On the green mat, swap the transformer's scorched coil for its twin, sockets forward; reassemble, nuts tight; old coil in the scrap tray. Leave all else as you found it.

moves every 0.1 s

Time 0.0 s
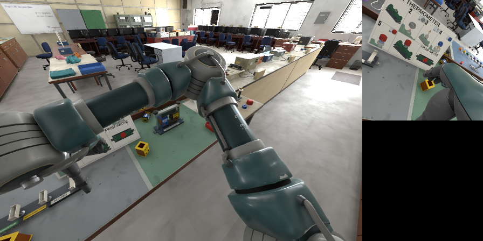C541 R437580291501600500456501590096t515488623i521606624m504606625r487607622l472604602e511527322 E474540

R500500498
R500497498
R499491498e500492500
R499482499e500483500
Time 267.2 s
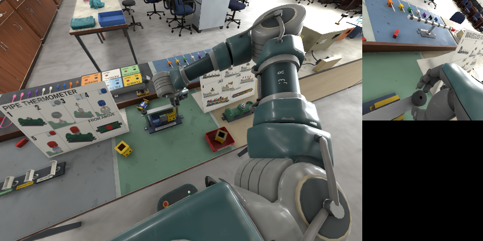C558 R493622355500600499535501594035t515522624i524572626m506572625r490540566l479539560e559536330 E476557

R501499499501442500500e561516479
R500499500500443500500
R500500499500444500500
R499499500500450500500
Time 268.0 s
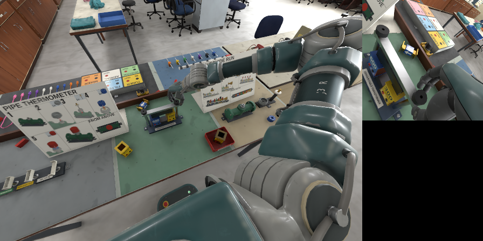C558 R493622355500600500419500559035t515522624i524572626m506572625r490540566l479539560e583537318 E476557

hold
hold
hold
Rt500504500i500494500m500495500
hold
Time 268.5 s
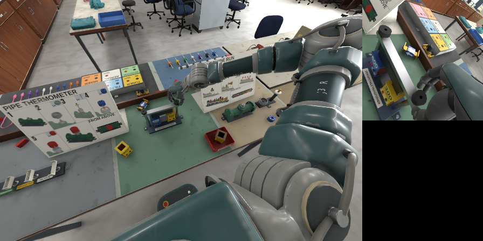C558 R493622355500600500418500557033t515523624i524571626m506571625r490540566l479539560e583537318 E476557

Ri500494499m500495500
Rt500503500i500494499m500495500
Rt500503500i500499500m500495500
Rt500500501m499500500
Rt501509498i499495499m500496498r500500499l500500499
Rt502519494i498490497m500492496r500500497l501500497
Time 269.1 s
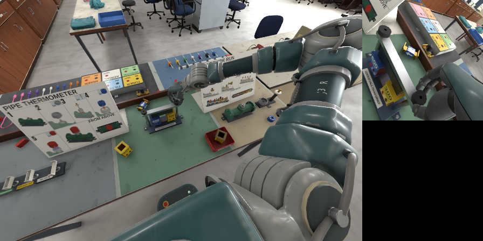C558 R493622355500600500418500557023t515528624i524566626m506565625r490540565l479539559e583537318 E476557

R500500498500507500500t502520493i498489496m500490496e504508499
R500500498500522500500t502520493i498487496m499489496r500500497l501501497e506521500
R500499498500535500500t502520494r500500497l501500497e502531503
R500499499500545500500t503521493i498487496m499488496l500500498
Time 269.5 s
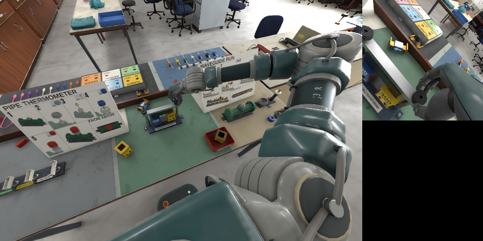C558 R493622355500600500441500581021t514529624i524565625m506564625r490540561l480539555e585543319 E476557

R500499499500552500500t504524492i498485496m500487495r500500497l500500498
R499499499500558500500t503521493i498487496m500489496l500500498
R499499499500560500500t503524491i497485495m500489495r500501497l500501498
R499499499500560500500t504528490i497485495m499487495l500501498
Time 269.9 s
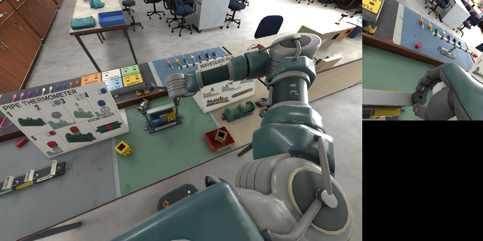C558 R493622355499600500516501599020t514529624i524564625m506563625r490540558l479540553e571547327 E476557

R500499499500560500500t504529489i497484495e449503519
R500499499500560499500r499501499l500501499
R500499498499560499500r499501499e451492511
R500499498499560500500t505530488l500501499e455484507
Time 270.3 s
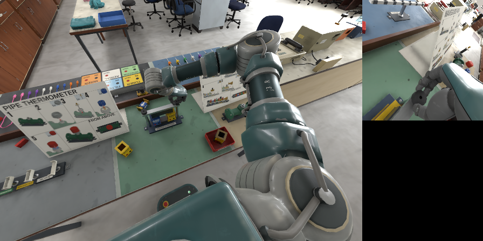C558 R493622355499600500583501556020t514529624i524564625m505563625r490542557l478541552e552548333 E476557

R500499498500560500500e459482504
R500499498500560500500r500501499e468490502
R500499499500560500500e477497501
R500499499500560500500
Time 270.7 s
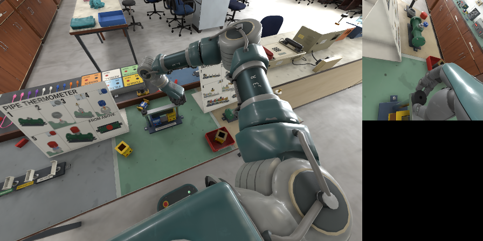C558 R493623355500600500597500476020t514529624i524564625m505563625r490542556l478541551e539543334 E476557

R501499498499560500500
R501499498500560501500e507513501
R501499498500559501500
R501499498500559501500
